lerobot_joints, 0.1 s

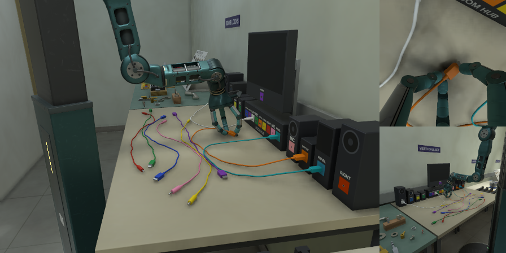R joints 27 1 92 30 -76 96, 418 -140 869, 8 -23 -97, -66 -74 12, 23, tips 0 -10 152, 35 20 152, -8 5 153. Torso joints 824. Base. Camera -306 -850 1210, 58 75 -30, 79 -62 -3
{"j1.pos": 27.1, "j2.pos": 1.3, "j3.pos": 92.2, "j4.pos": 30.4, "j5.pos": -75.7, "j6.pos": 96.3, "grip.pos": 16, "thumb_x.pos": 0.0, "thumb_y.pos": -10.1, "thumb_z.pos": 152.4, "index_x.pos": 35.1, "index_y.pos": 20.3, "index_z.pos": 152.0, "middle_x.pos": -8.1, "middle_y.pos": 4.7, "middle_z.pos": 152.7, "t1.pos": 824.2, "forward.pos": 0.0, "left.pos": 0.0, "turn_left.pos": 0.0}

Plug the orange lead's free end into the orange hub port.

{"j1.pos": 21.7, "j2.pos": -3.0, "j3.pos": 95.4, "j4.pos": 22.9, "j5.pos": -67.2, "j6.pos": 97.6, "grip.pos": 16, "thumb_x.pos": 0.0, "thumb_y.pos": -9.7, "thumb_z.pos": 152.2, "index_x.pos": 35.1, "index_y.pos": 20.3, "index_z.pos": 151.9, "middle_x.pos": -8.2, "middle_y.pos": 4.9, "middle_z.pos": 152.9, "t1.pos": 824.2, "forward.pos": 0.0, "left.pos": 0.0, "turn_left.pos": 0.0}
